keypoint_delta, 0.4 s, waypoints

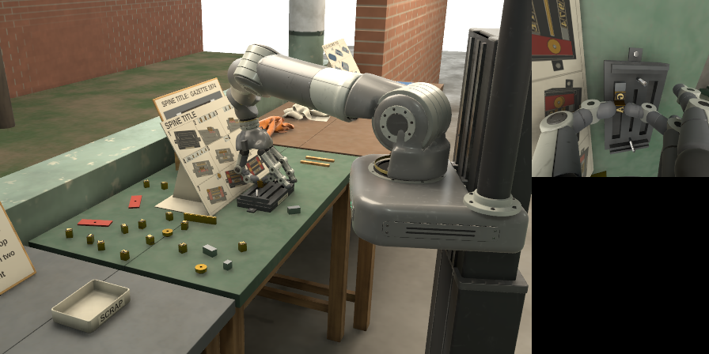R -15 622 1619, 19 98 -8, 89 -21 -40, 11, tips 0 -19 157, 30 95 176, 0 16 160, -30 103 174. Base. Camera 1462, 0 35 94, 100 0 0

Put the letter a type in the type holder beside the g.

R513507496488499507468508516t500505498i500500500m500490495r500505496
